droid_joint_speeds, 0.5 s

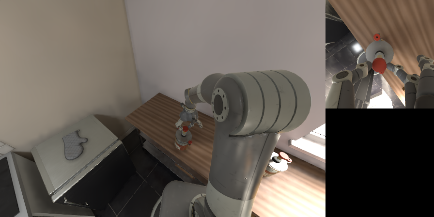R joints -27 15 -17 117 -10 57 54, 503 93 254, 0 0 -100, 47 -88 0, 39, tips 0 -33 176, 30 105 171, 0 29 178, -30 105 171. Torso joints 899. Base. Camera 21 171 882, 71 13 -69, 18 -98 0

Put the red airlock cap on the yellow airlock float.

[0.02, 0.04, 0.01, -0.02, 0.03, 0.00, -0.03, 0.85, 0.000, 0.000, 0.000, 0.000, 0.002, -0.001, 0.000, 0.000, 0.000, 0.000, 0.002, -0.001, 0.000, 0.000, 0.000, 0.000]
